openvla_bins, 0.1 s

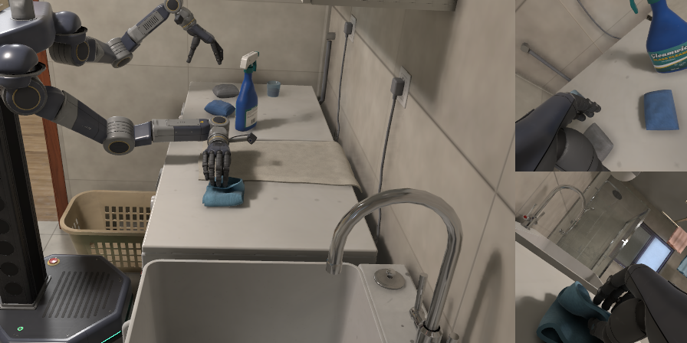R -97 34 1420, 0 96 -30, 7 -30 -95, 18, tips 15 31 124, 21 64 125, 4 64 125, -13 63 122, -27 66 109. L -205 -426 1969, -5 88 47, -100 -3 -6, 96, tips 15 12 123, 21 -106 124, 4 -106 125, -13 -107 122, -28 -104 102. Camera 744, 5 -88 -47

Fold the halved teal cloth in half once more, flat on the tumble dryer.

128 128 127 128 128 128 66 128 126 128 128 130 128 128 129 128 128 130 128 128 129 128 128 128 128 128 128 128 255 128 128 128 128 128 128 128 128 128 128 128 128 128 128 128
